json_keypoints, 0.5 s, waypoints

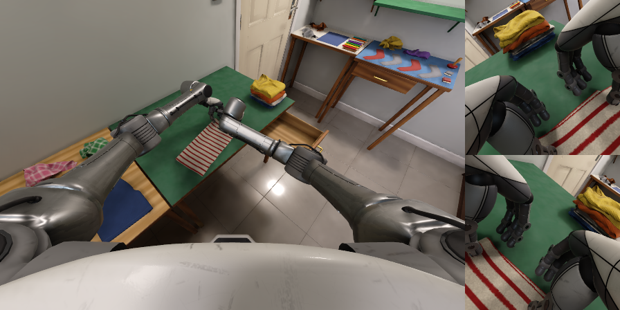R 741 4 832, 0 15 -99, 95 -32 -5, 37, tips 14 24 134, 25 77 135, 7 78 136, -11 78 131. L 796 87 833, -13 -6 -99, -71 70 5, 37, tips 14 -24 134, 25 -78 135, 6 -78 135, -11 -78 132. Base. Head 0 56. Camera 129 1 1458, 55 0 -83, 0 -100 0
{"right": {"points": [741.8, -14.5, 950.1, 714.3, 12.9, 833.0, 768.5, -5.6, 830.0], "thumb": [14.2, 23.9, 134.5], "index": [25.2, 77.0, 135.5], "middle": [6.5, 78.1, 135.7], "ring": [-11.5, 77.8, 131.1]}, "left": {"points": [812.2, 94.2, 952.1, 776.0, 106.8, 834.8, 816.5, 66.4, 832.0], "thumb": [14.2, -24.1, 134.3], "index": [25.0, -77.6, 135.3], "middle": [6.5, -77.6, 135.2], "ring": [-11.4, -78.1, 131.5]}, "base": [0.0, 0.0, 0.000], "head": [0.002, 0.978]}

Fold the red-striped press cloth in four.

{"right": {"points": [741.6, -15.1, 933.7, 713.9, 12.3, 816.6, 768.5, -6.2, 813.5], "thumb": [14.4, 23.7, 134.5], "index": [25.1, 77.3, 136.1], "middle": [6.5, 76.7, 135.3]}, "left": {"points": [810.3, 94.2, 933.6, 773.9, 106.7, 816.3, 814.6, 66.3, 813.5], "thumb": [14.3, -24.2, 133.6], "index": [24.9, -78.0, 135.3], "middle": [6.5, -77.7, 135.2], "ring": [-11.4, -78.2, 131.5]}}
